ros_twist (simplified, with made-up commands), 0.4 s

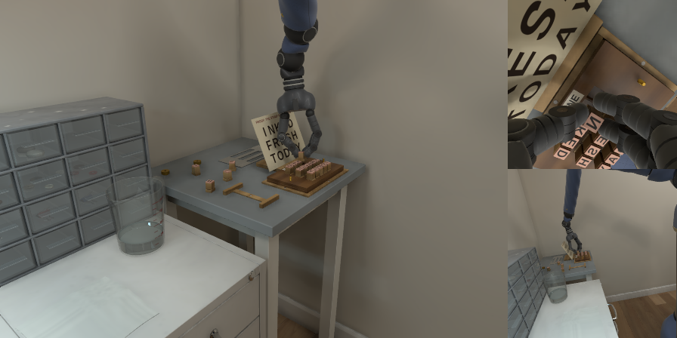R -64 -1004 65, -7 19 -98, -87 48 15, 6, tips 0 -15 177, 15 10 176, -15 16 178. Base. Camera 445 -89 409, -34 -87 -36, -93 37 -1

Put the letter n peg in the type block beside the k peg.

twist: {linear: {x: 0.003, y: 0.003, z: -0.027}, angular: {x: 0.00, y: 0.00, z: 0.00}}
gripper: {position: 0.000}
thumb: {thumb_x: 0.000, thumb_y: 0.004, thumb_z: -0.002}
index: {index_x: 0.000, index_y: -0.003, index_z: 0.000}
middle: {middle_x: 0.000, middle_y: -0.003, middle_z: 0.000}
cmd_vel: {linear: {x: 0.000, y: 0.000}, angular: {z: 0.000}}
